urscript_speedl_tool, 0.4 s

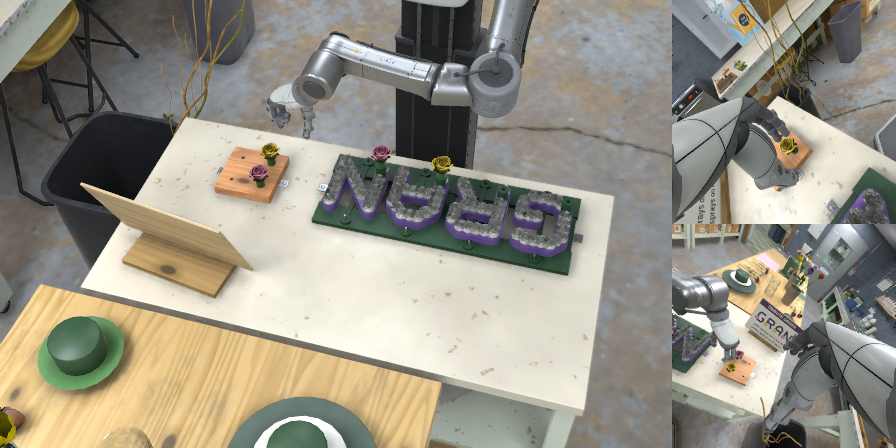R -253 992 1586, 0 100 0, -39 0 -92, 104, tips 9 -10 133, 25 112 135, 7 113 135, -11 113 131. L -159 1303 1409, 1 100 0, 80 -1 -61, 54, tips 13 -16 134, 25 -86 136, 7 -85 135, -11 -44 71. Base. Camera 1460, -4 76 65, 100 5 0

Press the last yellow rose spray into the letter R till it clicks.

speedl(in_tool([-0.001, 0.000, 0.000, 0.00, 0.00, 0.00]), a=5) # right
rq_move(0) # right
set_thumb([0.000, 0.000, 0.000]) # right
set_index([0.000, 0.000, 0.000]) # right
set_middle([0.000, 0.000, 0.000]) # right
set_ring([0.000, 0.000, 0.000]) # right
speedl(in_tool([-0.054, -0.135, 0.095, 0.01, -0.01, 0.01]), a=5) # left
rq_move(123) # left
set_thumb([0.000, 0.000, 0.000]) # left
set_index([0.000, 0.000, 0.000]) # left
set_middle([0.000, 0.000, 0.000]) # left
set_ring([0.000, 0.000, 0.000]) # left
set_base([0.000, 0.000, 0.000])
